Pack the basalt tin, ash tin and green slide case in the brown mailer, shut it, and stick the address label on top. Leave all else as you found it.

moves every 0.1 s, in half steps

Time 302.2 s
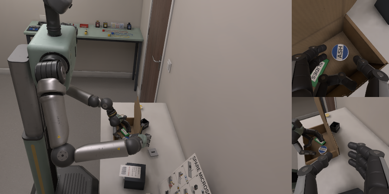C535 R524738489519558579597500476036t500472645i523526646m500526646r477526646e439694412 L496768527554580473451504413062t500540645i523460647m500460647r477522597e383720576

L447434529490500482500
L454444525490500482500
L473466517
L491488506497500497500
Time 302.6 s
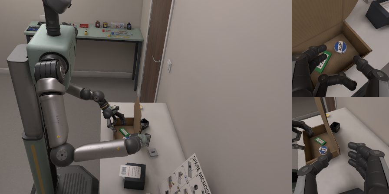C535 R523738489519558579597500476036t500472645i523526646m500526646r477526646e439694412 L488758532561573469451504413062t500540645i523460647m500460647r477522597e368716581

hold
hold
L496496526500504498500t500498500i500502500m500502500r500489524e497500521
L494492555498506499500t500495500i500505500m500505500r500452549e488498538
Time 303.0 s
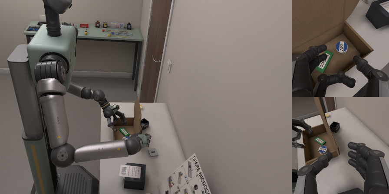C535 R524738489519558579597500476036t500472645i523526646m500526646r477526646e439694412 L489758535561572468450504414060t500539645i523461647m500461647r477518610e368716583

L492488582497510497500t500491500i500508500m500509500e489496548
L493484600495512497500t500489500i500511500m500511500e496498561
L492482607495514497500t500495500i500506500m500505500e509500576
L494480606495516497500t500495500i500505500m500505500e524498593
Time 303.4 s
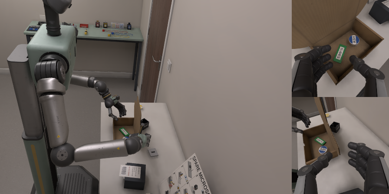C535 R524738489519558579597500476036t500472645i523526646m500526646r477526646e439694412 L488754556560570461443503418043t500531645i523470647m500470647r477475646e367715596

L500478605495518497500i500501500m500501500r500499501e538494608
R498498500 L508474603493518497500t500492498i500504499m500504499r500503499
L519466598491522498500t500498500i500503500m500502500r500499500
L532460591491524496500t500496499m500503500r500502500
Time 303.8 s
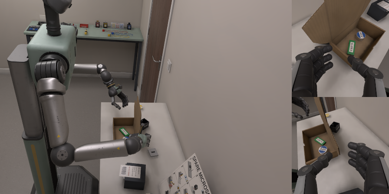C535 R524738489519558579597500476036t500472645i523526646m500526646r477526646e439693412 L490749575556566451433501426036t500526644i523473646m500473646r477476646e376713619

L547452579492528494500t500502500r500498500
L560448564490530494500m500501500r500499500e601460600
L573448547490530494500t500502501e611446599
L571460531490528494500e608450573
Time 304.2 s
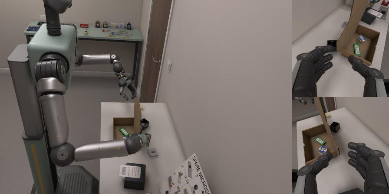C535 R524738489519558579597500476036t500472645i523526646m500526646r477526646e439693412 L505737589545559433417500444036t500528645i523474647m500474646r477474646e396705640

L546484504495518495500e572476528
L519506483
L502508481
L498502490500500500500
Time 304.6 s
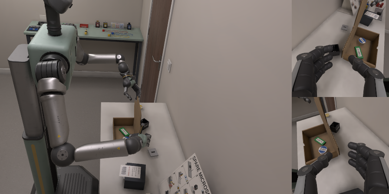C535 R524738489519558579597500476036t500472645i523526646m500526646r477526646e439693412 L509737587542558430414500448036t500528645i523474647m500474646r477474646e406702643

hold
hold
hold
L498498500
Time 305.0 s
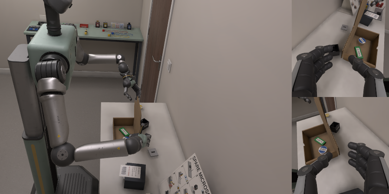C535 R524738489519558579597500476036t500472645i523526646m500526646r477526646e439693412 L509738587542558430414500448036t500528645i523474647m500474646r477474646e406702643

hold
L496496499
hold
hold
hold
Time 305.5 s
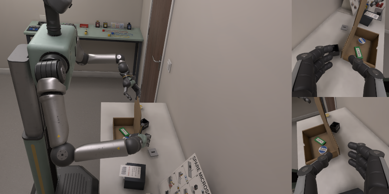C535 R524738489519558579597500476036t500472645i523526646m500526646r477526646e439693412 L509737587542558430414500448036t500528645i523474647m500474646r477474646e406702643

R500508518t500504500i500497500m500497500r500497500 L505508485t500496500i500504500m500503500r500503500
R500516535501500498500t500505500i500496500m500496500r500496500 L511516467500502498500t500494500i500505500m500505500r500504500
R497524542t500505500i500496500m500496500r500496500 L511522458i500505500r500504500
R495526540t500505500i500496500m500496500r500496500 L507526461t500494500i500505500m500505500r500504500
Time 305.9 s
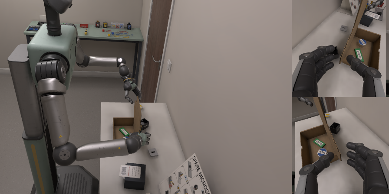C535 R524742496520557580597500476028t500477645i523522646m500522646r477522646e440696416 L512741580542557429414500449027t500523645i523478647m500478646r477478646e408704640

R494524536t500505500i500496500m500496500r500496500 L504524464t500494500i500505500m500505500r500504500
R494518528t500505500i500496500m500496500r500496500 L502518473t500495500i500505500r500504500
R493510516t500505500i500496500m500496500r500496500 L498510484t500494500i500505500m500505500r500504500
Rt500505500i500496500m500496500r500496500 Lt500495500i500505500m500505500r500504500
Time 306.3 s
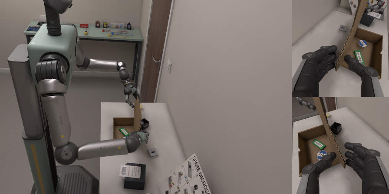C535 R523746501520557580597500476018t500482645i523518646m500518646r477518646e440699419 L512745576542557430414500449016t500517645i523484647m500484646r477482646e409707636

Rt500505500i500496500m500496500r500496500 Lt500495500i500505500r500504500
Rt500505500i500496500m500496500r500496500 Lt500495500i500506500m500505500r500504500
Rt500505500i500496500m500496500r500496500 L498500500t500495500i500506500m500505500r500504500
R498498500500502500500t500505500i500496500m500496500r500496500 L498500499t500495500i500506500m500505500r500504500
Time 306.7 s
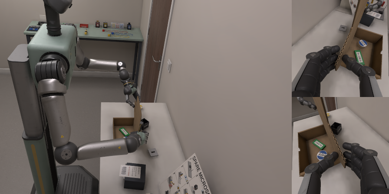C535 R523746501520557580597500476009t500487645i523514646m500513646r477514646e440699419 L512745576542557430414500449005t500512645i523490647m500489647r477487646e409707636

R492498500500508500500t500505500i500496500m500496500r500496500 L493498497500492500500t500494500i500506500m500505500r500504500
R486498501500516500500t500505500i500496500m500496500r500498500 L487498497500482500500t500500499m500505500r500499500
R480498503500526500500t500499500i500496500m500495500r500501500 L480498492500474500500m500505500
R474498504500534500500i500496500m500495500 L474498487500468500500t500490496i500504498m500504498r500506498
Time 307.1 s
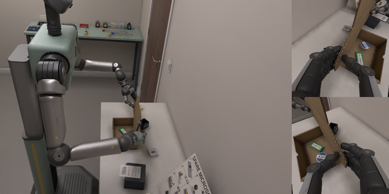C535 R521746501531557576592500462002t500489645i523509646m500509647r477515647e432701418 L510745575552558437422500437001t500511645i523495647m500492647r477485647e401709634

R473498506502536500500i500495500m500500501r500499499 L476498487500464498500t500481491i500508496m500508496r500512496
R476498510502536500500i500495500m500501499 L480498484500464498500t500474486i500512493m500512493r500517493
R478498513500536500500t500510496i500497499m500495498r500493498 L484496483498462500500t500477487m500513493
R479498515500536500500t500519491i500494496m500489495r500488496 L485496481498462500500r500517493
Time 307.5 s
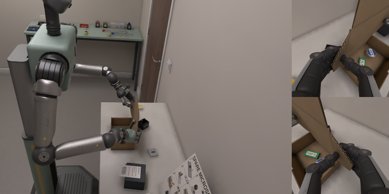C535 R516746503550557565579500439001t500490644i523504646m500509647r477516647e415706421 L506745572567557453442500418000t500507644i523497646m500492647r477486647e386713624

R479498517502538500500t500525486i500491494m500485493r500483493 L487498478500464498500t500479488
R482496519502538500500t500521488r500483493 L486498476500464498500m500514493
R483496523500536500500t500519490m500484493r500483493 L488496474500462498500
R484496526501536498500t500518490i500490495 L491496471498464499500i500514493r500513495
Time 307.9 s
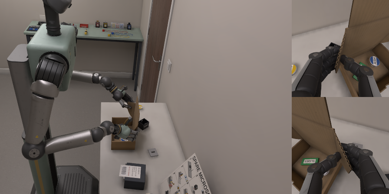C535 R514746505564557551562500422000t500494643i523505645m500509647r477514646e400711430 L504745569576557470463501407000t500507644i523494646m500492646r477489646e373716606

R484498528503536497500r500485494 L493498469497464497500
R484500530503534495500i500488494r500487495 L493500469499466494500i500517492r500509497
R483502531504532491500 L489504470500468490500
R478506530507532486500i500485493r500490496 L486508468499470486500i500520490m500513494r500506497
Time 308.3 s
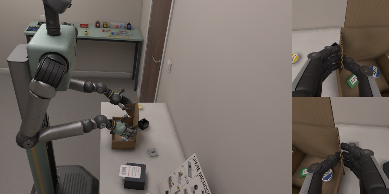C535 R510746509579553531536500407000t500494643i523508646m500509646r477510645e385714449 L502746565585553493492499400000t500507644i523491647m500492646r477493645e364715584

R475510526508528480500m500484493r500492497 L483512469499474480500e472480435
R472514523506520474500 L479516472502480473500i500522489r500504498e472482461
R472522519507512470500 L476522475503488469500e473486488
R471528515508504465500t500518490i500482492r500494498 L474526477502496467500
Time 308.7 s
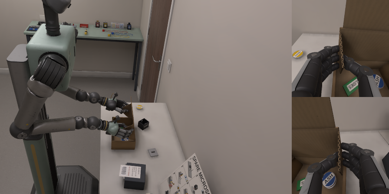C535 R505749510592534521522500402000t500494643i523509646m500509646r477509645e373712461 L498748562594534507508499400000t500507644i523491647m500492646r477493644e358711575

R474534510508496465500 L475532481502506467500
R477538507509490467500 L478534485502512467500
R482542502508484471500t500520488i500488495m500486494r500491496 L481536490503518469500
R488542501508480473500 L486534493501522471500
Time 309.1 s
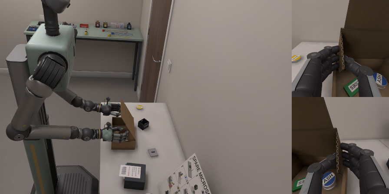C535 R500754509596508528528500404000t500493643i523508645m500509646r477510645e372710456 L492754562600509501501500400000t500507644i523492646m500492646r477492645e356711582

R494536499506482480500 L492528494501520479500
R498528499504486489500 L497520495501514487500
R500520502 L501510494501508494500
Lt500479488i500518492r500507498
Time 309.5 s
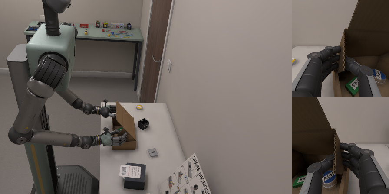C535 R499756508594498535535500406000t500493644i523507645m500508646r477510645e376712452 L491757563600499494494499400000t500507644i523494645m500492646r477491645e358712588

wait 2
Rt500511494i500495498m500493497r500495498
Rt500499500i500499500m500499500r500499500
Ri500501500m500501500r500501500
R503510503499498502500r500501500
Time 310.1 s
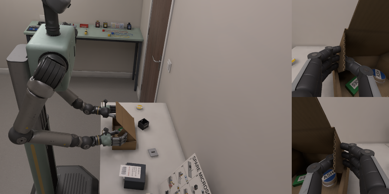C535 R499757508594499535535500406001t500491644i523509646m500510647r477511646e376712452 L491757563600499494494499400000t500508644i523494645m500492646r477491646e359712588

Rt500500499i500500499m500500499r500501500
Rt500499500i500500499m500500499r500501500
Rt500494500i500504500m500504500r500505500 L501502494
R499502504t500489501i500510501m500509500r500511500
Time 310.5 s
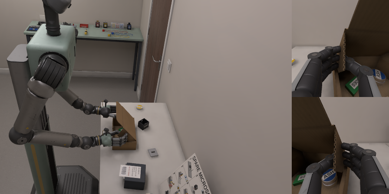C535 R499757508594500535535500406005t500490644i523511645m500512646r477513646e377712452 L491757562600499494494499400000t500508644i523494645m500492646r477491646e359712588

Rt500486501i500515501m500514500r500516500
Rt500486501i500517501m500515500r500514501
Ri500509500m500508500r500508501
Ri500503500r500502501
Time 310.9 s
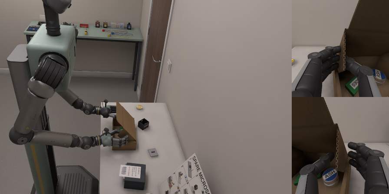C535 R499758509593500536536500407031t500477645i523526647m500526647r477528646e377712452 L491757562600499493493499400000t500508645i523494645m500493646r477491646e359712588

Rt500497500i500499500m500499500r500498500
Rt500498500r500497500
R491498496
R473498490
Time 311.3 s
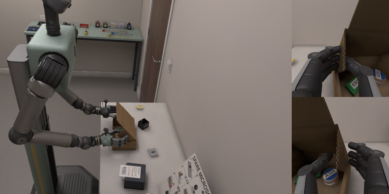C535 R498757508593500536536500407036t500473645i523526647m500526646r477526647e376711452 L491757562600499493493499400000t500508645i523494645m500493646r477491646e359712588

R450496481e470476476
R428494472
R424484473495496497500
R438472480484488491500
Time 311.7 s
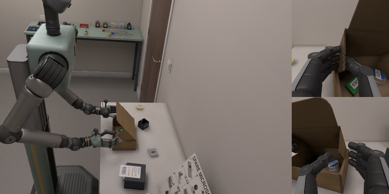C535 R483755503593500538538496408036t500472645i523526647m500526646r477526647e367704445 L491757562600499493493499400000t500508645i523494645m500493646r477491646e359712588

R457462490477484489500
R470460495474480487500
R477460497474480486500
R477458499472480486500
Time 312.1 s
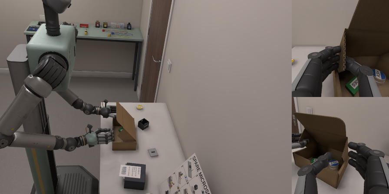C535 R476746502586500551549475417036t500472645i523526647m500526646r477526647e366696431 L491757562600499493493499400000t500508645i523494645m500493646r477491646e359712588

R478458503472480486500
R481456506473480488500
R484454510473480488500
R490450517474480486500
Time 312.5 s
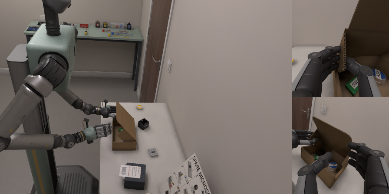C535 R472736504577505563557453433036t500472645i523526647m500526646r477526647e370688417 L491757562600499493493499400000t500508645i523494645m500493646r477491646e359712588

R495448524474480486500 Lt500478487r500505498
R501444531473480488500
R505442538473480488500
R508440543473478488500
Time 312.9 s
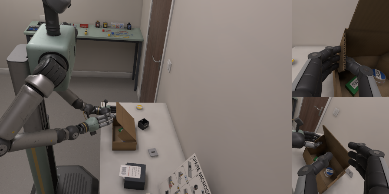C535 R472726510569511571561438450036t500472645i523526647m500526646r477526647e377683408 L491757562600499493493499400000t500508645i523494645m500493646r477491646e359712588

R518444551473480488500
R529454561473480490500
R539466569475482491500
R547478571476486495500
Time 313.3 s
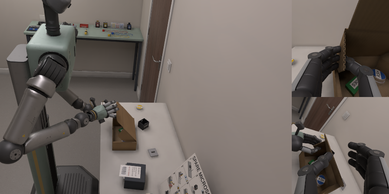C535 R479716525559522578561425475036t500472645i523526647m500526646r477526647e389689408 L491757562600499493493499400000t500508645i523494645m500493646r477491646e359712588

R549492569479488499500
R545502568482490500500
R532518556485492499500
R511536537490496502500
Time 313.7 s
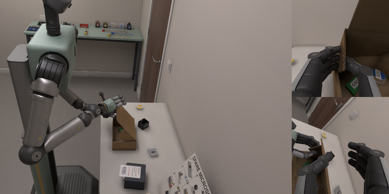C535 R488718538554531578562422489036t500472645i523526647m500526646r477526647e403704419 L492757562600499493493499400000t500508645i523494645m500493646r477491646e359712588

R493548524491498504500
R478548520487500507500
R479552517486500509500
R484558518484500512500t500496501
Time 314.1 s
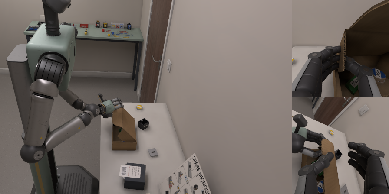C535 R483728542551542575567426496033t500475644i523526647m500526646r477526647e403707424 L491757562600499493493499400000t500508645i523494645m500493646r477491646e359712588

R495558515484502510500
R503558512484502510500t500495501
R508554508486500509500t500494501
R514544505489500507500t500493501
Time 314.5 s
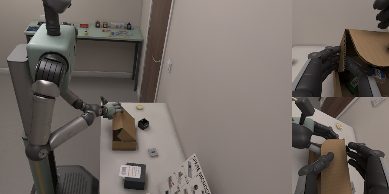C535 R484739544548553570572430504032t500476644i523526647m500526646r477526647e405711430 L491757562600499493493499400000t500508645i523494645m500493646r477491646e359712588

R513530503493500506500t500492502
Rt500492502
R501508498
Rt500494501r500497499
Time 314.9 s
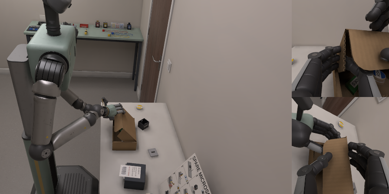C535 R486742544547555569573432505037t500471645i523526647m500526646r477529647e407712431 L491757562600499493493499400000t500508645i523494645m500493646r477491646e359712588

Rr500496499
Rr500495499
R497502495500502500500t500499500r500497499 Lt500488494i500509496m500506497r500503499
R492494492503504497500t500505499i500498500m500498500 Lt500499500i500501500m500501500r500501500
R488488491505504495500t500509498i500496499m500496499r500495499 Lt500501500i500499500m500499500r500499500
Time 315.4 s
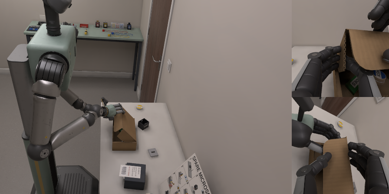C535 R485741544548554569572431503037t500471645i523526646m500525646r477530647e406711431 L492757562600499493493499400000t500510645i523494645m500492646r477491646e359712588

R488482493505502495500t500512497i500495499m500495499r500493499
R490480494505502497500t500509498 Lt500500499i500499500m500499500r500498500
R493482497505502497500t500504499i500499500m500499500 Lt500500499i500499500m500498500r500498500
R496488501503500497500t500492502i500504501m500504501r500502500 L488500501t500504499i500495500m500495500r500495500
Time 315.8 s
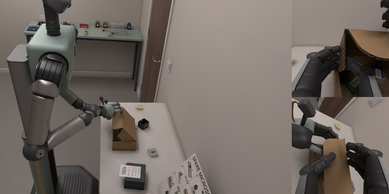C535 R483737543550551570571429501024t500480643i523522646m500521646r477523646e402710429 L492757562600499493493500400002t500511645i523492646m500491646r477489646e359712588

Rt500489503 L470500503t500510499i500490500m500491500r500491500
Rt500488503 L448500506t500514500i500487501m500488501r500488501
Rt500490502 L426500507t500513500i500487501m500487501r500487501
Rt500492502m500501500 L426498517499506504500t500512500i500487500m500487500r500487500
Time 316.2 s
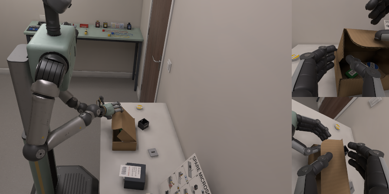C535 R483736543550550571570429500036t500472645i523526647m500525647r477526646e402710429 L479757563600501492492500400028t500524645i523479646m500478647r477477647e351708590

L447494535494514512500t500512500i500488500m500487500r500487500
L475490551492520518500t500512500i500488500m500488500r500488500
L494488555491524523500m500492500r500492500
Rt500497500 L508488552489526523500r500497500e506476603
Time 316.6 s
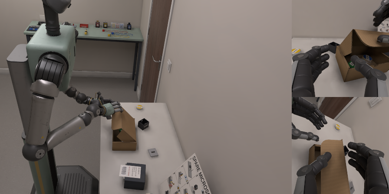C535 R483736543550550571570429500039t500469646i523526647m500526647r477526646e402710429 L474755573596514477477492403052t500535645i523466646m500465647r477464647e344701606

Rt500498500 L517488545489524523500e519480600
Rt500499500 L527488535491524523500e534486591
L534488523491526523500
Rt500501500 L544486514491526523500
